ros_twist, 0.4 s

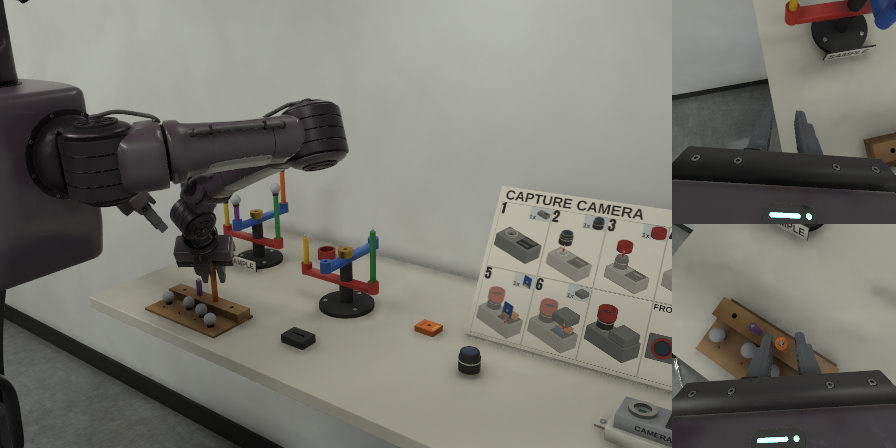R 432 -5 932, 46 34 -82, 59 -81 0, 25. L 524 285 964, 51 -15 -85, -28 -96 0, 25. Base. Camera -416 -997 1483, 74 58 -33, 61 -79 -3

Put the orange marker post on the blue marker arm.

right_twist: {linear: {x: -0.002, y: 0.002, z: 0.000}, angular: {x: 0.00, y: 0.00, z: 0.00}}
right_gripper: {position: 0.002}
left_twist: {linear: {x: 0.000, y: 0.000, z: 0.000}, angular: {x: 0.00, y: 0.00, z: 0.00}}
left_gripper: {position: 0.025}
cmd_vel: {linear: {x: 0.000, y: 0.000}, angular: {z: 0.000}}
